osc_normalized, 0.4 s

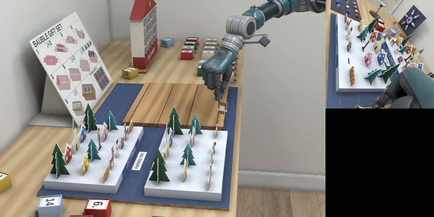R 491 -133 112, 6 9 -99, 62 78 11, 0, tips 15 40 124, 17 52 126, 6 45 63, -10 42 56, -22 41 52. Base. Camera 498 1237 654, 11 -91 -39, -99 -11 -2

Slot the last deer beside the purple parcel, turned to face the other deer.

[0.006, 0.242, 0.048, 0.002, -0.005, 0.738, 0.99, 0.000, 0.000, 0.000, 0.000, 0.000, 0.000, 0.000, 0.000, 0.000, -0.003, 0.008, -0.005, -0.002, 0.005, -0.006, 0.000, 0.000, 0.000]
